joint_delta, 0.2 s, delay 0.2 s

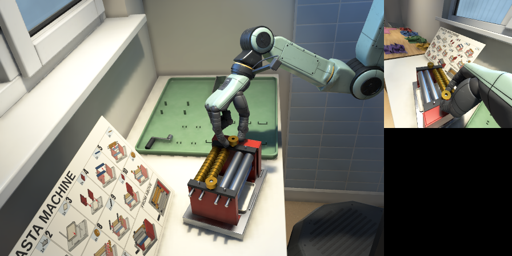R joints -60 4 119 27 -88 -1, 198 474 155, -35 12 -93, 24 97 3, 13, tips 20 34 148, 21 77 150, 8 54 76, -14 52 67. Torso joints 689. Base. Camera -366 913 720, 70 -40 -59, -56 -82 -11

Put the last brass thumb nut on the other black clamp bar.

R430514526380465421503t500497500i500502500m500500500r500500500 B500500500
